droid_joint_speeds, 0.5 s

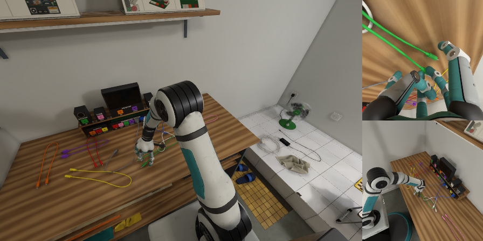R joints -10 33 108 30 43 -115, 546 171 40, -6 34 -94, -18 92 34, 21, tips 0 28 100, 61 -20 152, 10 9 147, -11 8 147, -61 -20 152. Torso joints 631. Base. Camera 18 154 783, 67 -30 -68, -41 -91 0

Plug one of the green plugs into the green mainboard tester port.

[0.01, -0.02, 0.03, 0.04, -0.07, 0.16, 0.96, 0.000, 0.000, 0.000, -0.006, 0.001, -0.001, 0.000, 0.000, 0.000, 0.000, 0.000, 0.000, 0.005, 0.001, -0.001, 0.000, 0.000, 0.000, 0.000]
